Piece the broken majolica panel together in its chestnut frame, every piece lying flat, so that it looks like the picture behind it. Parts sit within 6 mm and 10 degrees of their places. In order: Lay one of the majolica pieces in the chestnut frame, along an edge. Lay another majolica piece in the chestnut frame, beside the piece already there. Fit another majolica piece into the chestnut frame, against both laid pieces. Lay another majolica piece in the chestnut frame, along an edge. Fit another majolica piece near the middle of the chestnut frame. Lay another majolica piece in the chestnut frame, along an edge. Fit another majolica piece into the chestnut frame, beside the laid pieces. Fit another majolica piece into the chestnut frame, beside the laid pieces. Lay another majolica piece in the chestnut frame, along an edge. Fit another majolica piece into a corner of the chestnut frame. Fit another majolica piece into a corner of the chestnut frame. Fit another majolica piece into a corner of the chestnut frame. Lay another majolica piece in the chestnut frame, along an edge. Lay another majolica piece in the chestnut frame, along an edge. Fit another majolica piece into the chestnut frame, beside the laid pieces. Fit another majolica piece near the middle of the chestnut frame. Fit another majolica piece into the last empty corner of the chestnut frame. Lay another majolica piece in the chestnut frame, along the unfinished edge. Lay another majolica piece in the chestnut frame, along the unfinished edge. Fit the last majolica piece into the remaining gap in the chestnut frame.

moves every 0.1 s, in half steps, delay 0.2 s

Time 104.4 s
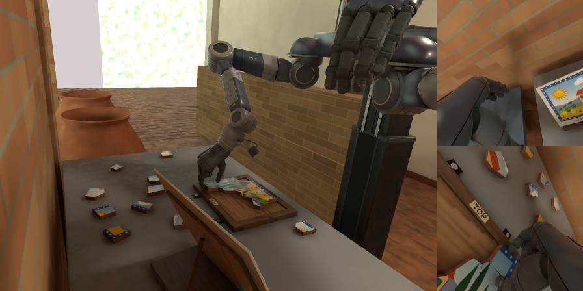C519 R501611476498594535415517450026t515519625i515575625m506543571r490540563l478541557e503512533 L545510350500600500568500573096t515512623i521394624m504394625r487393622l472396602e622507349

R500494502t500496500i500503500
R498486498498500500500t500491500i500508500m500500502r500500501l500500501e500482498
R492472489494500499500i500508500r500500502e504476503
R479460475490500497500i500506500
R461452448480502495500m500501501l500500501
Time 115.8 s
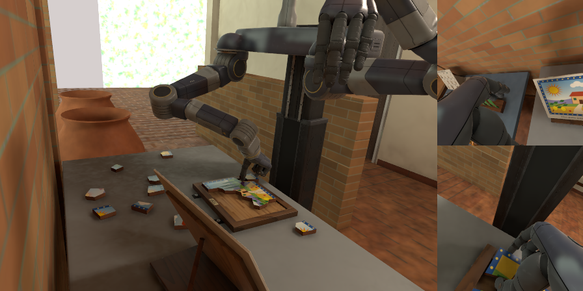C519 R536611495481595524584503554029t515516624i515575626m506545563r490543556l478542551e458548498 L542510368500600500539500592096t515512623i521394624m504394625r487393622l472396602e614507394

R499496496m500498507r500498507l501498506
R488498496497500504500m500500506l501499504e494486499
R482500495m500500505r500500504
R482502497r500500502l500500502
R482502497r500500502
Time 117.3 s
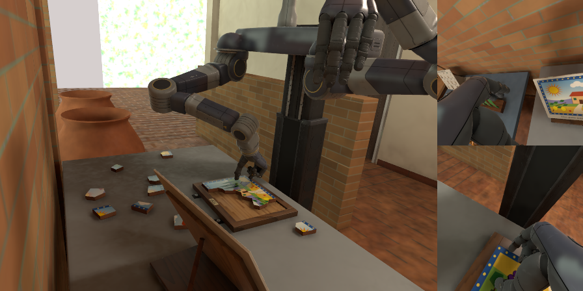C519 R530610491470594518583516554031t515515624i515579626m506543574r490540566l479539560e457543496 L542510368500600500539500592096t515512623i521394624m504394625r487393622l472396602e614507394

R474472525500516498500i500507500
R443474544501534496500e431478601
R416480565501548496500e417462652
R406484573503554494500e429450684
R410486574503554494500e459454698
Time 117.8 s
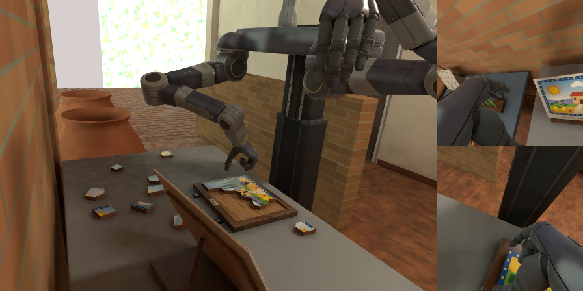C519 R519604500477594524593514533046t515505624i515589626m506543574r490540566l479539560e444537517 L542510368499600500539500592096t515512623i521394624m504394625r487393622l472396602e614507394

R411490572501554496500e494458707
R411494572501554496500e527458706
R406500575501556496500e557452692
R402504579501558494500
R399508582499560494500
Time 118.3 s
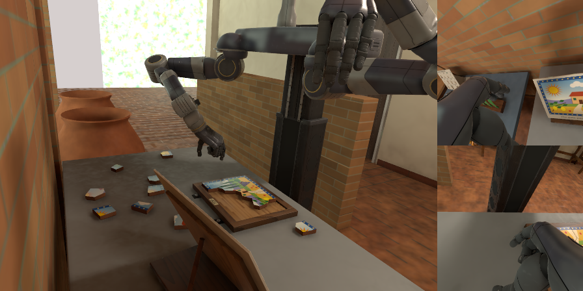C519 R497602518496595531599509487047t515505624i515589626m506543574r490540566l479539560e441527562 L542510369499600500539500592096t515512623i521394624m504394625r487393622l472396602e615507394

R399512582499560496500e596478615
R401514583499558496500e583486579
R401516581499558496500e571498557
R406518577498556498500e559514541
R415518572498552498500e543520526
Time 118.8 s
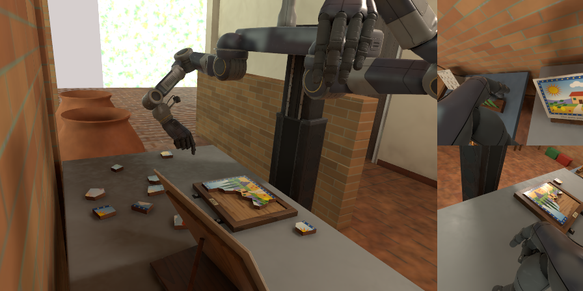C519 R467605542520595524572502431047t515505624i515589626m506543574r490540566l479539560e470520602 L542510369500600500539500592096t515512623i521394624m504394625r487393622l472396602e614507394

R431514561498542500500e524516514
R449512543498530500500e511514506
R470506524500518500500e506508503
R488502510e500500500
R500500502
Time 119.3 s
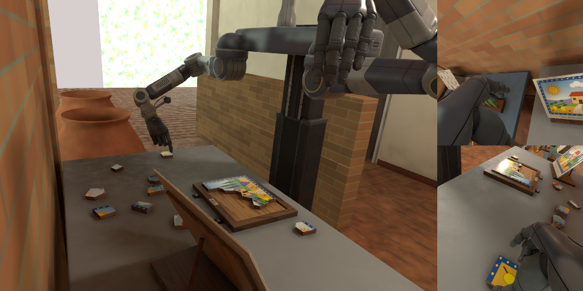C519 R450609556528595513544499410047t515505624i515589626m506543574r490540566l479539560e477524607 L542510369500600500539500592096t515512623i521394624m504394625r487393622l472396602e614507394

hold
hold
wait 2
R502500498
hold
hold
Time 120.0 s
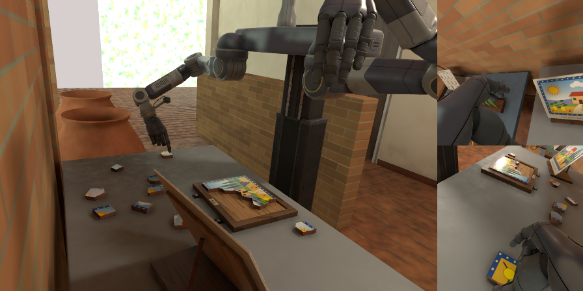C519 R450609556528595514544500410047t515505624i515589626m506543574r490540566l479539560e477524606 L542510369500600500539500592096t515512623i521394624m504394625r487393622l472396602e614507394

R502500500t500501500i500501500
R502508500t500505500i500497500
R502518500
R502522498
R502520498t500504500i500497500
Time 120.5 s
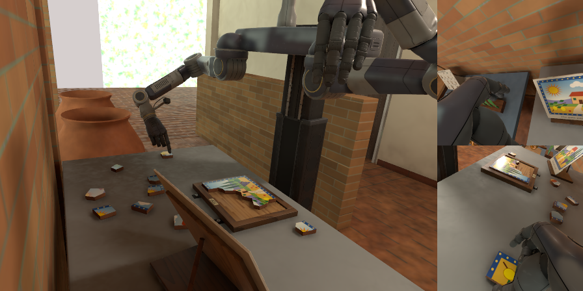C519 R450611556528595514544500410042t515508624i515587626m506543574r490540566l479539560e476526606 L542510369500600500539500592096t515512623i521394624m504394625r487393622l472396602e614507394

R502518500t500504500i500496500
R502516500
R500510500t500503500i500496500
R500508500t500503500i500496500
Rt500503500i500496500
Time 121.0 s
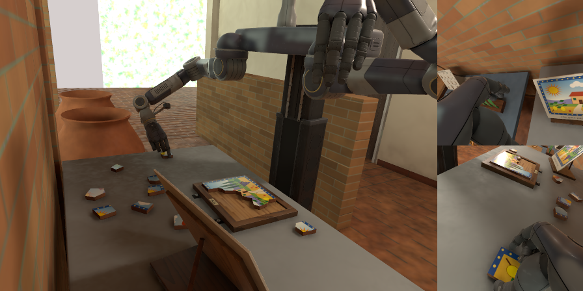C519 R450616555528595514544500410035t515513624i515582626m506543574r490540566l479539560e476529605 L542510369500600500539500592096t515512623i521394624m504394625r487393622l472396602e614507394

Rt500503500i500495500
Rt500499500i500495500
Rt500503500r500500499
Rt500509499i500492499m500500498r500500498l500501498
R502496500t501516498i501488498m500500497r500500497l501500497
R507476497i501487498m500500497r500500497e503480505
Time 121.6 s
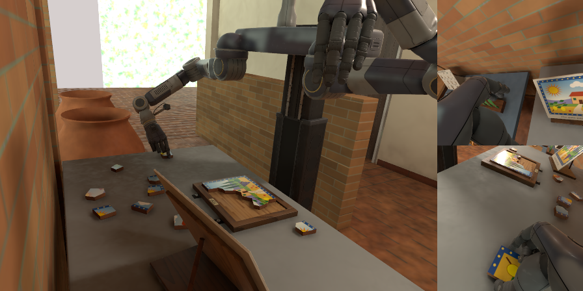C519 R450616555528595514544500410032t515514624i515578626m506543573r490540566l479539559e476530605 L542510369500600500539500592096t515512623i521394624m504394625r487393622l472396602e614507394

R516456488t501517497i502485497m500500497r500500497l501500497e505466507
R543458456m500500497r500500497e509472507
R572470424t501516498m500500497r500500497l500500497e509486505
R588476408500498500500m500500497r500500497l500500498e500490500
R591478406e489492494
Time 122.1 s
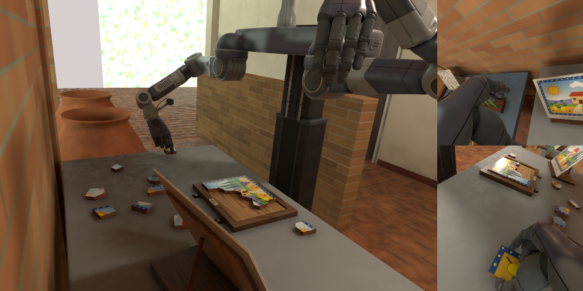C519 R457609548528595514544500410030t515516624i515578625m506543569r490540561l479539555e477524607 L542510369500600500539500592096t515512623i521394624m504394625r487393622l472396602e614507394

R591478404498498500500m500500497r500501497l500501498e474496484
R591480404498498500500e463500478
R591482404498498500500e447506464
R591488404498498500500m500501498r499501499l500501499e431514447
R591492404e417518421
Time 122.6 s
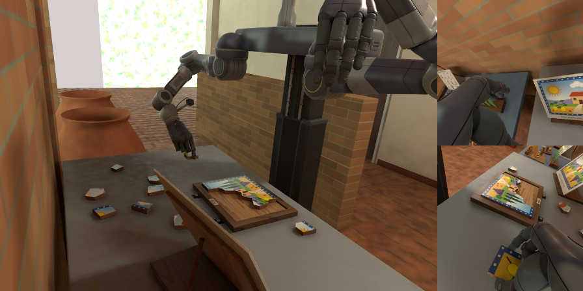C519 R484603519527595515546501411030t515515624i516577625m506543565r490540557l479540552e469523601 L542510369500600500539500592096t515512623i521394624m504394625r487393622l472396602e614507394

R591496402500498500500e402518395
R591500402m500501499r500502499l500501499
R591502402498498500500
R593504402
R593506402
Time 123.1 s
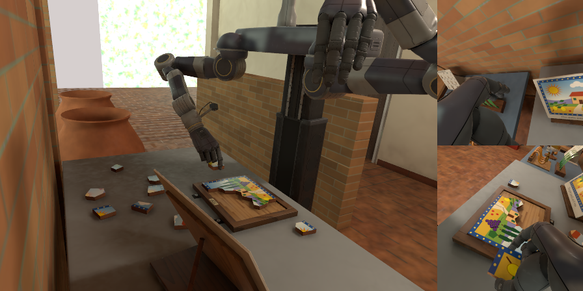C519 R506602495527595516548501412031t515515624i516577625m506545563r490542556l478541551e448527578 L542510369500600500539500592096t515512623i521394624m504394625r487393622l472396602e614507394

R591508402498498502500
R591510402
R589512402498500500500
R587514404498500500500e552556366
R582514411e556536379
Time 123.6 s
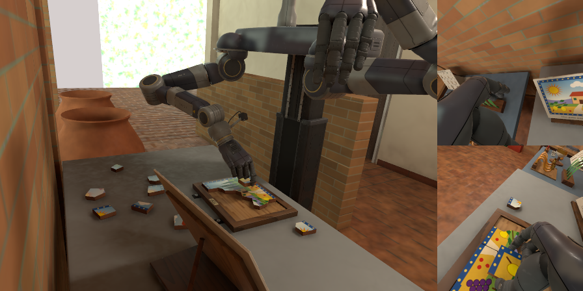C519 R532604468527595516550501414031t515515624i516577625m506545563r490543556l478542551e442545535 L542510368500600500539500592096t515512623i521394624m504394625r487393622l472396602e614507394

R572514422498500502500e557526399
R558512436e549516424
R543508452498500500500
R522504473
hold
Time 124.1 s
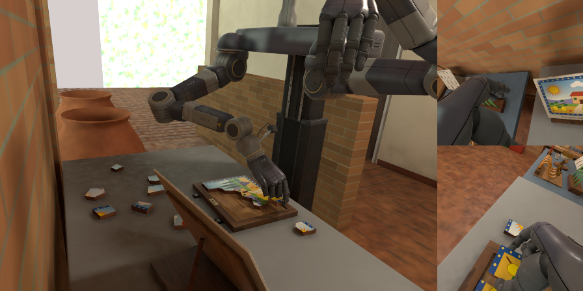C519 R552607446527595517551500414031t515515624i516577625m506545563r490543556l478542551e458554502 L543510368500600500539500592096t515512623i521394624m504394625r487393622l472396602e614507394

R498502500
hold
R498502502498500500500
R497506506492502497500
R494512511485502494500
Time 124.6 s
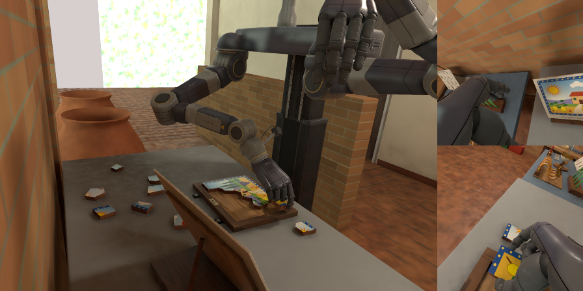C519 R553608445527595516551500414031t515515624i516577625m506545563r490543556l478542551e459555501 L542510369500600500539500592096t515512623i521394624m504394625r487393622l472396602e614507394

R494516511483502493500
R497514510485500494500
R499512506487500494500
R499510504491500495500
R499504504494500497500
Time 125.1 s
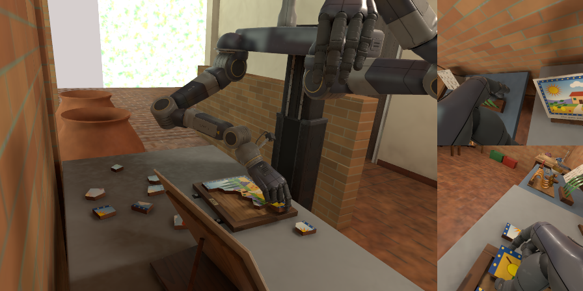C519 R552612446533594502550485415031t515515624i516577625m506545563r490543556l478542551e458562512 L542510369500600500539500592096t515512623i521394624m504394625r487393622l472396602e614507394

hold
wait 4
R499500504
hold
hold
hold
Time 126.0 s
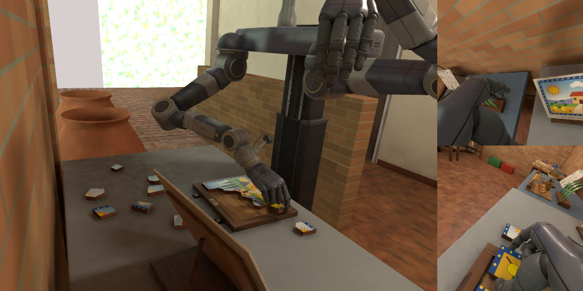C519 R552612446534594500549482415031t515516624i516577625m506545563r490543556l478542551e458563514 L542510368500600500539500592096t515512623i521394624m504394625r487393622l472396602e614507394

R500500502500500498500t501508499i500492499
Rt500499500i500499500
R502500500502500500500t500498500i500501500
R505498497505500505500t500497500i501502500
R503496494515500510500t500497500i500503500
R501492494526500516500t500498500
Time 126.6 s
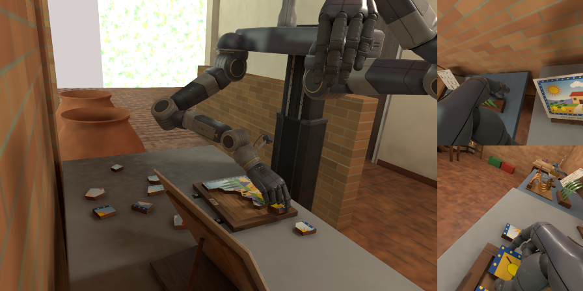C519 R552612446533594502550485415034t515513624i515579625m506545563r490543556l478542551e458562512 L542510368500600500539500592096t515512623i521394624m504394625r487393622l472396602e614507394

R499488492534500519500
R497488493532500519500t500499500m500500501r500500501l500500501
R497492506520500513500m500499505r500499502l500498504
R495496518m500498507r500498506l500499503e497486492
R493500523m500498508r500499504l501498505e489494508
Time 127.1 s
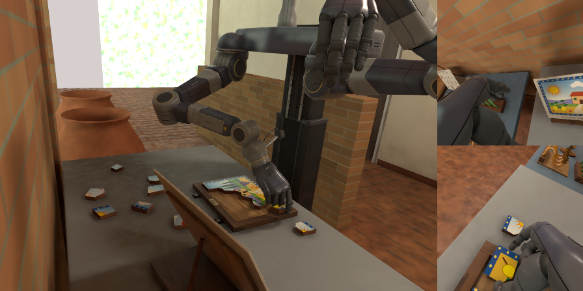C519 R551610445519595527550514414037t515511624i515582625m506545564r490542557l478541552e462553496 L543510368500600500539500592096t515512623i521394624m504394625r487393622l472396602e614507394

R491502523m500500506l500500503
R495500521r500500502
R496502516l500500502
R499502510r500500502
Rr500500502
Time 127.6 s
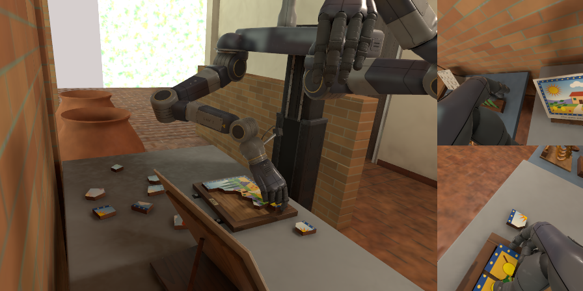C519 R549610450519594527550514414037t515511624i515582625m506544573r490541562l478540557e459552499 L542510369500600500539500592096t515512623i521394624m504394625r487393622l472396602e614507394

hold
Rr500499501
R500498502
R500492500
R500486502
R487478508498498500500r500500501
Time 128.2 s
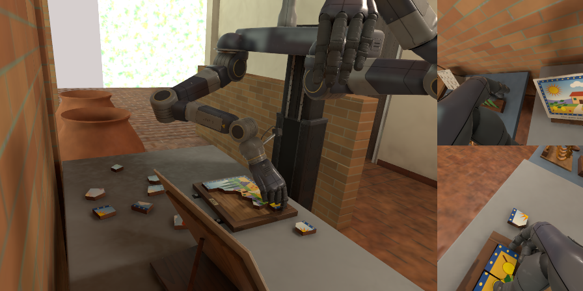C519 R549610450519594527550514414037t515511624i515582625m506544573r490540564l478540558e459552500 L542510368500600500539500592096t515512623i521394624m504394625r487393622l472396602e614507394

R465472517498496502500m500500501l501500501
R432474535495490503500e452472554
R402482548493484503500r500500501e439466586
R385488554493482503500l500499501e440468608
R380488557495482505500e451468614
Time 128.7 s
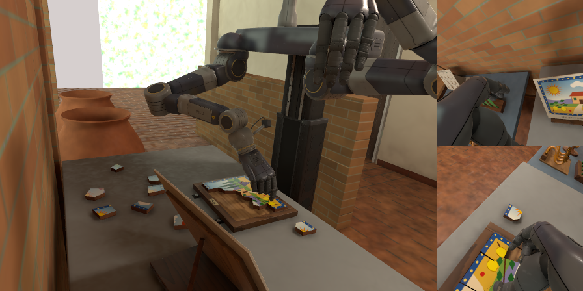C519 R535604456515596524555512418037t515511624i515582625m506544574r490540565l479540559e449547512 L542510368500600500539500592096t515512623i521394624m504394625r487393622l472396602e614507394

R380488557493482505500m500500501e464470620
R382490558493482503500e478474622
R380492557493482503500e493480616
R378496557493482503500e504486610
R378500557493482503500e514494599
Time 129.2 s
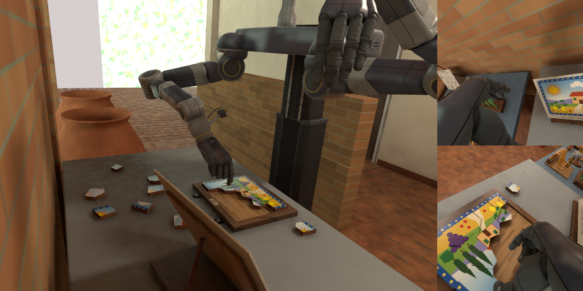C519 R505602470509598520567509426037t515511624i515582625m506544574r490540566l478539560e441540539 L542510368500600500539500592096t515512623i521394624m504394625r487393622l472396602e614507394

R378502557493482503500e518494583
R378504557493482503500e520498570
R378506557493482503500e519498553
R381508555492482503500e515496539
R381508555492482503500e511500524
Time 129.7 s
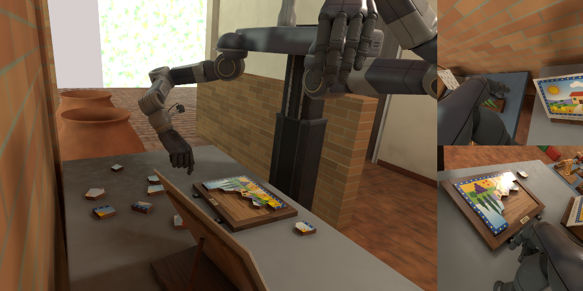C519 R468602486503599513579506439037t515511624i515582625m506544575r490540566l478539560e445538568 L542510369500600500539500592096t515512623i521394624m504394625r487393622l472396602e615507394

R379510555494482501500e504500511
R381512555494482501500e498498498
R381514555494482501500e494498487
R383514556494482501500e488500472
R392512551494484501500e487498466
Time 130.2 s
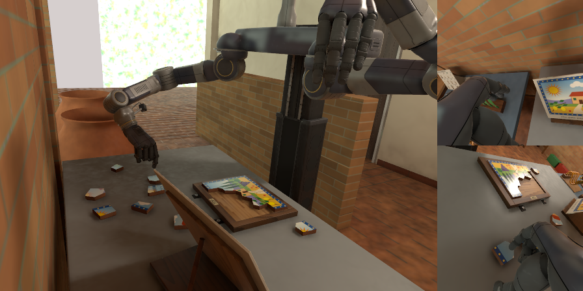C519 R438605499501600506587502451037t515511624i515582625m506544575r490540566l478539560e447538572 L542510369500600500539500592096t515512623i521394624m504394625r487393622l472396602e614507394

R405512543493486503500e482496457
R422510535495488503500e482496455
R442508526498492502500e488498458
R470504514
R491502505500498502500
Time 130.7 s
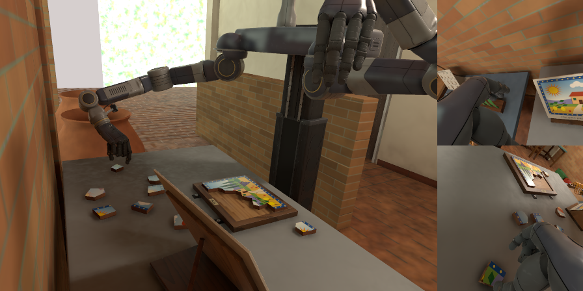C519 R411608512500600500593499463037t515511624i515582625m506544575r490540566l478539560e443538561 L542510369500600500539500592096t515512623i521394624m504394625r487393622l472396602e615507394

hold
hold
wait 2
R502498500
hold
hold
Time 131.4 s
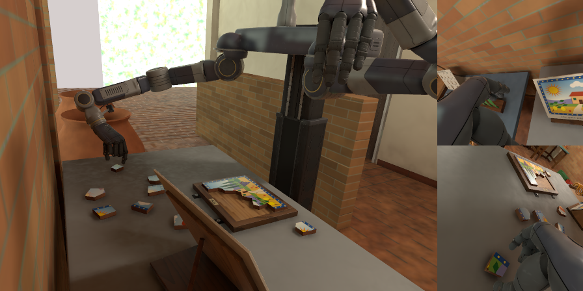C519 R409609512500600500593500463037t515511624i515582625m506544575r490540566l478539560e442538560 L542510369500600500539500592096t515512623i521394624m504394625r487393622l472396602e615507394

hold
R504508501t500505500i500495500
R504516501
R504518501i500495500
R502516500t500504500i500495500
R502514500500500500500t500504500i500495500
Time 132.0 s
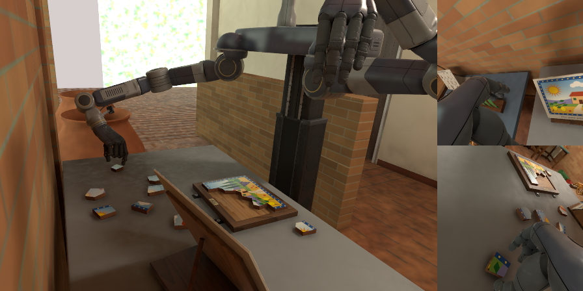C519 R410611512500600500593500463032t515514624i515579625m506544575r490540566l478539560e443539560 L542510369500600500539500592096t515512623i521394624m504394625r487393622l472396602e615507394

R502514500i500495500
R502512500t500504500i500495500
R502510502t499504500i499495500
R502508502t499504500i499495500
R502506500t500505500i500495500
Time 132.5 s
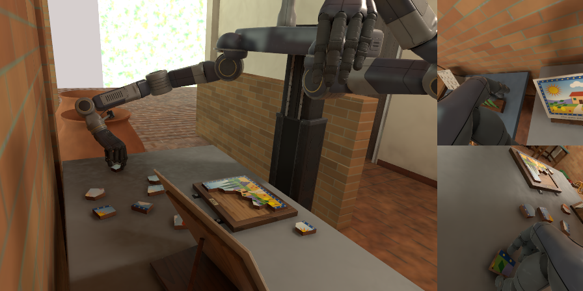C519 R410615512500600500593500463023t516520624i515571625m506544574r490540566l478539560e443541558 L542510369500600500539500592096t515512623i521394624m504394625r487393622l472396602e615507394

Rt500505500i500494500
Rt500502499i500497499
Rt500507498i501492498m500500498r500500499l501501499
Rt501513497i502487496m500500497r500500497l501500497
Rt501515497i502486496
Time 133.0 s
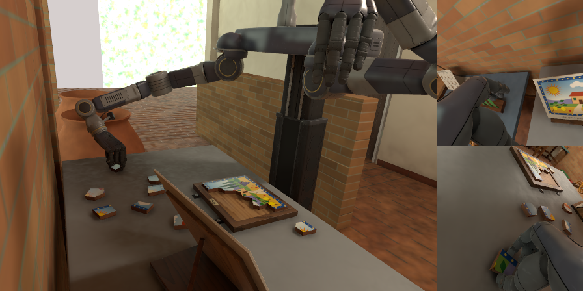C519 R410616512500600500593500463018t515523624i515567625m506544574r490540566l479539560e443542558 L542510369500600500539500592096t515512623i521394624m504394625r487393622l472396602e615507394

R502494502t501515497i502486496m500500497r500500497l501500497
R506476501m500500497r500500497l501500497
R515460494500502500500m500500497
R548460477500506500500m500500497r500500497l500500498e506482539
R585470456500510500500m500500497r500500497l500500498e513492548
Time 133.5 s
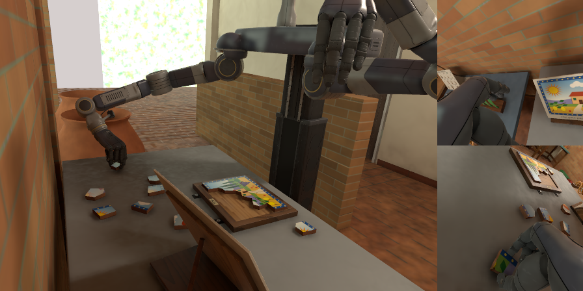C519 R411612511500600500593500463017t515524624i515566625m506544569r490540561l480539555e443540561 L542510369500600500539500592096t515512623i521394624m504394625r487393622l472396602e615507394

R605476447500512500500e518504545
R609480443500514500500m500500497r500501498l500501498e515504535
R610480441498514498500e513506524
R610480441498514498500e508506513
R610484441498514498500m500501498r499501499l500501499e504508503
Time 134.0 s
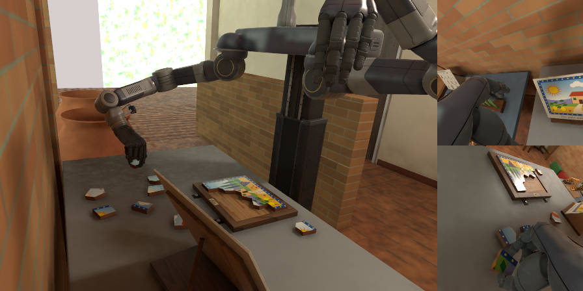C519 R435606498499600501589501454017t515524624i515566625m507544566r491540558l479540553e447539571 L542510369500600500539500592096t515512623i521394624m504394625r487393622l472396602e615507394

R610486441500514500500e499508494
R612490442500514500500e493508479
R612494442498514500500m500500499r500501499l500501499e490508472
R610496441498514498500e486508460
R610498441498514498500e482506445
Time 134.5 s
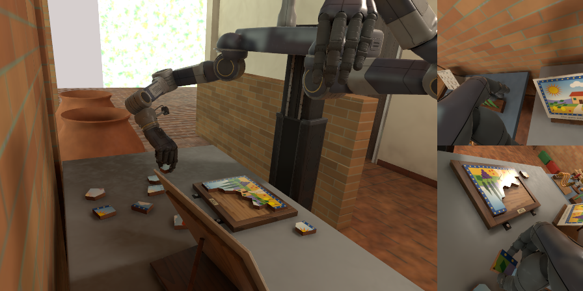C519 R468602480499600501581501442017t515524624i515566625m507545563r490541557l478541551e446541568 L542510369500600500539500592096t515512623i521394624m504394625r487393622l472396602e614507394

R610502441498514500500r500502499e482506431
R610504441498514500500e484508417
R612504442498514500500
R612506442498516500500
R610508441498514500500
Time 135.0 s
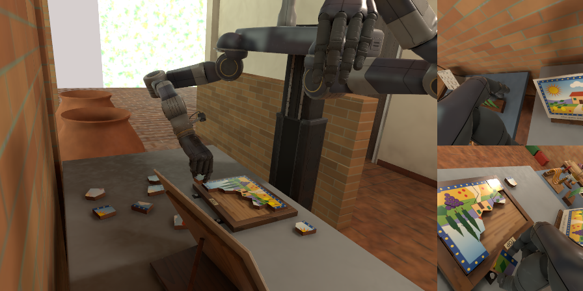C519 R495603465500600501574500433017t515524624i515566625m507545563r490543556l478542551e442542553 L542510369500600500539500592096t515512623i521394624m504394625r487393622l472396602e614507394

R610510441500514500500
R608512441500514502500
R605512443498514502500
R595512447498514500500e556538405
R583512456498512500500e556526419
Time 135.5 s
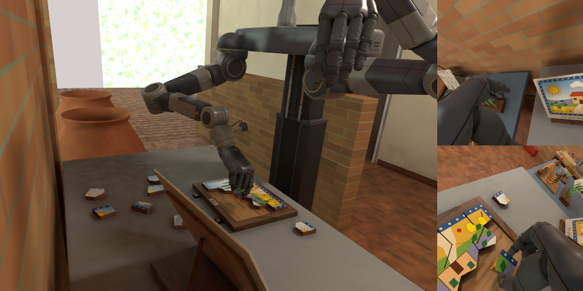C519 R525605449500600501565501424017t515524624i515566625m507545563r490543556l478542551e447551522 L542510368500600500539500592096t515512623i521394624m504394625r487393622l472396602e615507394

R568510463498510502500
R551508471498508502500
R527504484
hold
R500500502
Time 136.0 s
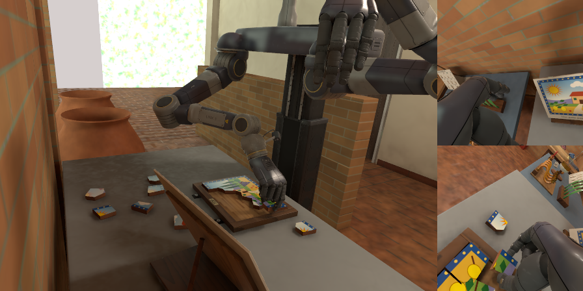C519 R545608438500600500557500418017t515524624i515566625m507545563r490543556l478542551e462558501 L543510368500600500539500592096t515512623i521394624m504394625r487393622l472396602e614507394

hold
hold
hold
R499506504500502500500
R497512504
R497512504
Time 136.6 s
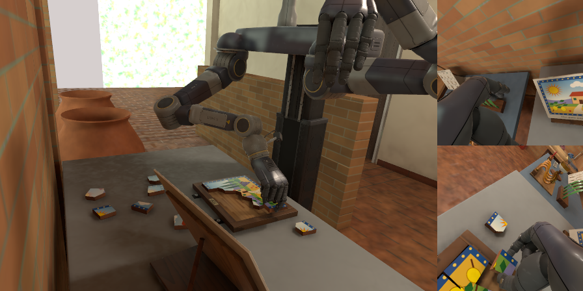C519 R545608438500600500557500418017t515524624i515566625m507545563r490543556l478542551e462559501 L542510368500600500539500592096t515512623i521394624m504394625r487393622l472396602e614507394

R499512504
R502510502
R502508502
hold
hold
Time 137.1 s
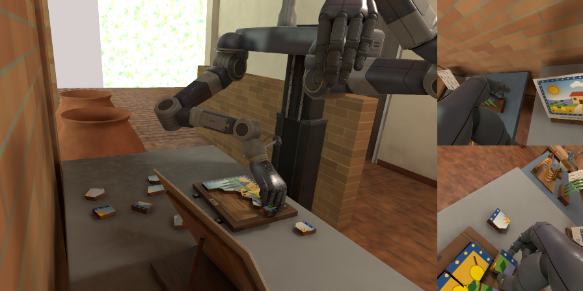C519 R544611438500600500557500418017t515524624i515566625m507545563r490543556l478542551e463560502 L542510368500600500539500592096t515512623i521394624m504394625r487393622l472396602e614507394

hold
hold
hold
R499498504
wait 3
R500500502500502500500t501507499i501493499
R500498502500502498500t500499500i500499500
R500498502502500500500t500498500i500501500
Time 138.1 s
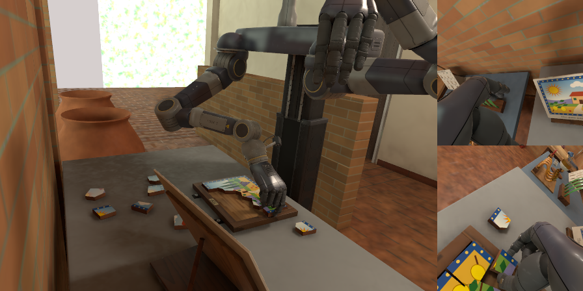C519 R544612439500600500557500418017t515524624i515566625m507545563r490543556l478542551e463561502 L542510368500600500539500592096t515512623i521394624m504394625r487393622l472396602e614507394

R500498502503500505500t500497500i500503500
R500496500507500509500t500498500i500503500
R500492498515500510500
R501492496518500513500t501500500i500503500m500499503r500498502l500499502e517466452
R501492496518500513500t500501500m500499506r500499504l500499503
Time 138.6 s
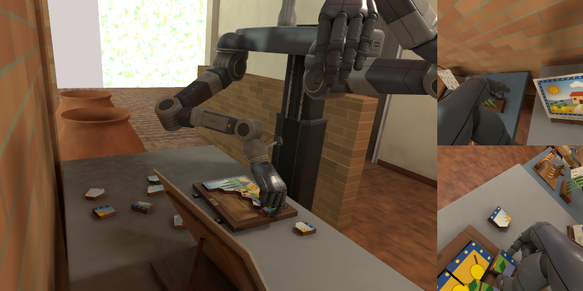C519 R544611438496600505556506417022t515520624i515570626m507545563r490543556l478542551e465558498 L542510368500600500539500592096t515512623i521394624m504394625r487393622l472396602e614507394

R499494506513500508500r500498507l501498506
R496496516m500500506l500499504
R493498519m500500506r500500504
R493502519m500500502r500500502l500500502
R495502520m500500502r500500502
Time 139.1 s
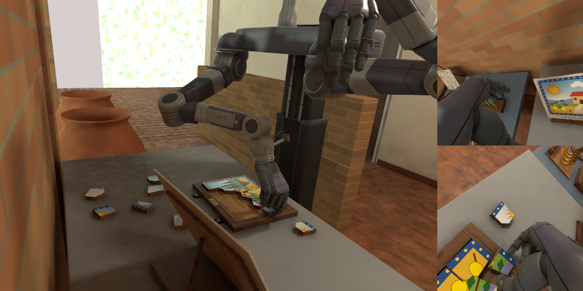C519 R543610440489598516555520419022t515521624i515573626m507544570r490541562l478540556e466554493 L543510368500600500539500592096t515512623i521394624m504394625r487393622l472396602e614507394

R495502518m500500502
R496500514l501500501
R499500510r500499501
R499500506l500500501
Rr500499501
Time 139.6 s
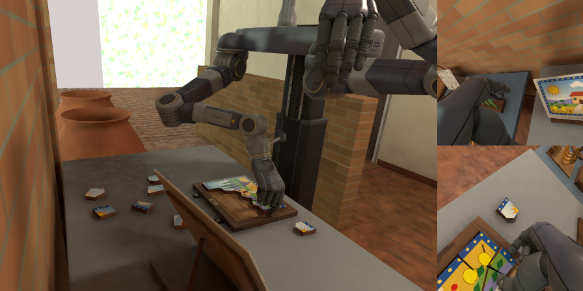C519 R542610444489598516555520419022t515521624i515573626m507544574r490541565l479540558e464555495 L542510368500600500539500592096t515512623i521394624m504394625r487393622l472396602e614507394

Rl500499501
hold
Rt500496500i500503500
R500494502t500488500i500512500
R502486500500498500500
R507476497498490500500
R513472494496480499500
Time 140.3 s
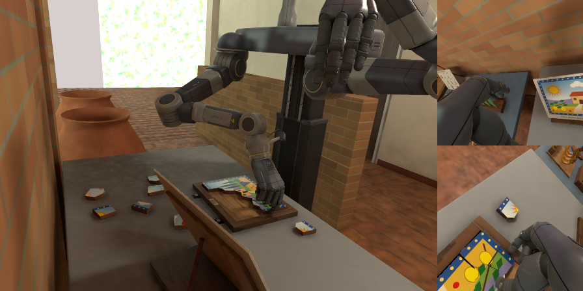C519 R542609444489598516555520419036t515512625i515582626m507544574r490540566l479539559e464554495 L542510368500600500539500592096t515512623i521394624m504394625r487393622l472396602e614507394

R524480487496460497500e505476479
R533488479497442493500e514478472
R538492475495432491500e522488471
R540496474495428491500
R540500474495426491500
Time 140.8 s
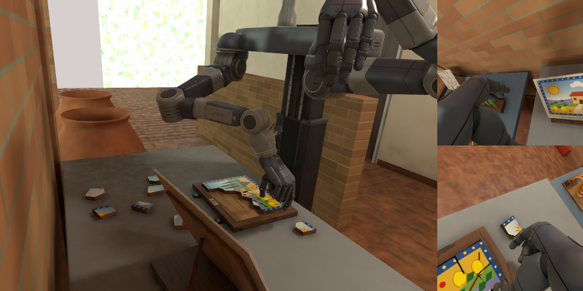C519 R547605439488599509581516443040t515509624i515585626m507544574r490540566l479539559e466550491 L542510368500600500539500592096t515512623i521394624m504394625r487393622l472396602e614507394

R540504474496426489500
R540508474497426490500
R540510474499426490500
R538512473501430490500
R534512477501436492500
